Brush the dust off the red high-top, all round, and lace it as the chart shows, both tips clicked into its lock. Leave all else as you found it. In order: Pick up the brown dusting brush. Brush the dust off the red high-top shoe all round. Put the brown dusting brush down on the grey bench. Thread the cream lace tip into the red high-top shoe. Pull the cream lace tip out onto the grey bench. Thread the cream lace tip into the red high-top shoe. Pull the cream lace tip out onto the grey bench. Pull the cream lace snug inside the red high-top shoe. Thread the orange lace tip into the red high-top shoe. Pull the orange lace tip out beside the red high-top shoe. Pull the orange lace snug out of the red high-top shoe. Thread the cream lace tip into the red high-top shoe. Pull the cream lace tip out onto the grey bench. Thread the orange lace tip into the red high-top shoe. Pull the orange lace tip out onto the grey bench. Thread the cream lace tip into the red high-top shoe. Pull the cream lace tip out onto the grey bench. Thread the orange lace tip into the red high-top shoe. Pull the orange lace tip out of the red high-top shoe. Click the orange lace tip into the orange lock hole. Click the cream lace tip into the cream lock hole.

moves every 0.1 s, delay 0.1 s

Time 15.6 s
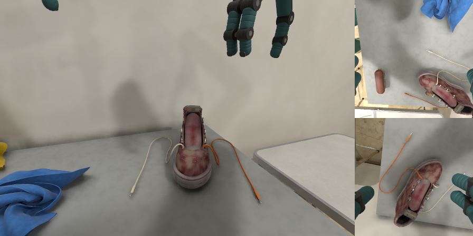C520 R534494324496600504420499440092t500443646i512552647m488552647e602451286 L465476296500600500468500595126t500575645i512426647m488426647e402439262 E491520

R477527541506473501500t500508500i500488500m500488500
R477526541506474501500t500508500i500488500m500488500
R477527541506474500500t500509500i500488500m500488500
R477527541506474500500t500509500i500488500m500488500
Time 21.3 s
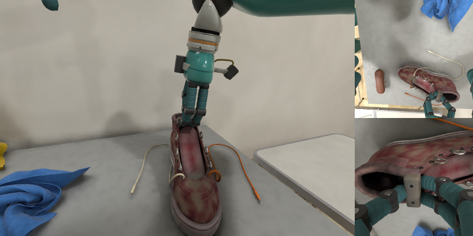C520 R507529335484598512514515402012t500485645i512514646m488513646e584474296 L465476296500600500468500595126t500575645i512426647m488426647e402439262 E491520

R496503481500496500500
R498504486
R499504492499499500500
hold
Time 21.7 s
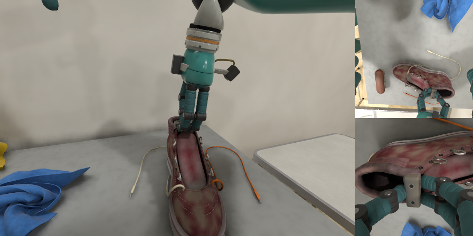C520 R505529329483598512519515403012t500484645i512514646m488513646e585474295 L465476296500600500468500595126t500575645i512426647m488426647e402439262 E491520

hold
hold
E500502
E496514
E491532
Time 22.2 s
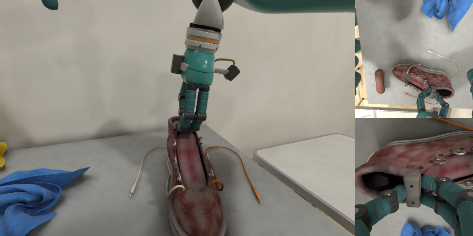C520 R505529329483598512519515403012t500485645i512514646m488513646e585474295 L465476296500600500468500595126t500575645i512426647m488426647e402439262 E491520

E488542
E490534
hold
hold
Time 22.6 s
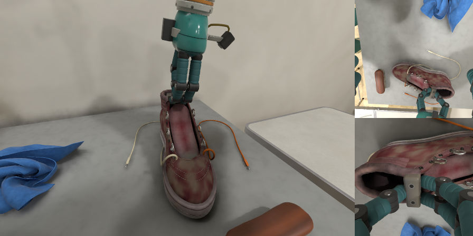C528 R501526330483598511523515404012t500485645i512514646m488513646e582471300 L462473295500600500464500593126t500575645i512426647m488426647e401436259 E488529

hold
hold
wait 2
R501504497500501500500
R502504496500502500500
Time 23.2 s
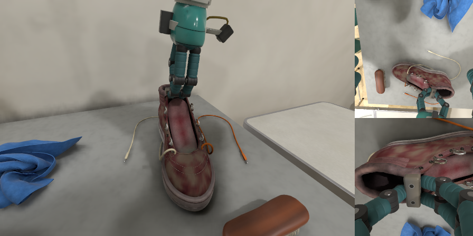C529 R500525330483598511523515404012t500485645i512514646m488513646e582470300 L462473295500600500463500593126t500575645i512426647m488426647e401436258 E488530

R504504496500503500500
R506504496500505500500
R507504496499506500500
R507504496499506500500
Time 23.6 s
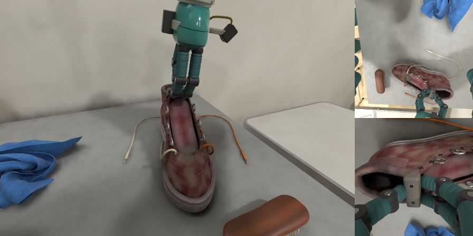C529 R502525329483598512518515403012t500484645i512514646m488513646e583470300 L462473295500600500463500593126t500575645i512426647m488426647e401436258 E488530

R505504497500505500500
R504504497500503499500
hold
R502504498500501500500
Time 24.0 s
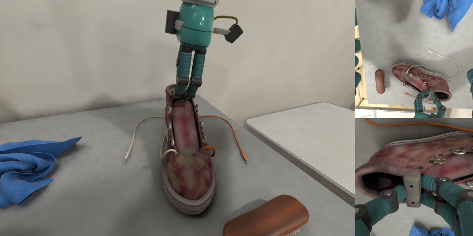C529 R503525329484598513513515402012t500485645i512514646m488513646e584470300 L462473295500600500463500593126t500575645i512426647m488426647e401436258 E488530

hold
hold
hold
L509506498t500496500i500504500m500504500e503496501
L519514496t500488500i500512500m500512500e508493503
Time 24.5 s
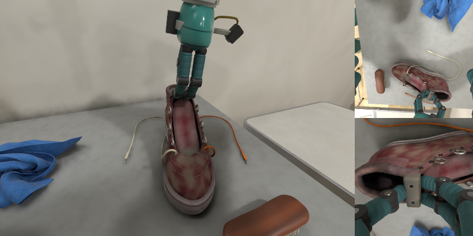C529 R503525329484598513512515402012t500484645i512514646m488513646e585470300 L462473295500600500463500593126t500575645i512426647m488426647e401436258 E488530

L531523493t500488500i500512500m500512500e515499510
L539529491t500490500i500511500m500511500e521506517
L543534491t500493500i500511500m500511500e526510521
L545535491t500495500i500511500m500511500e529512521
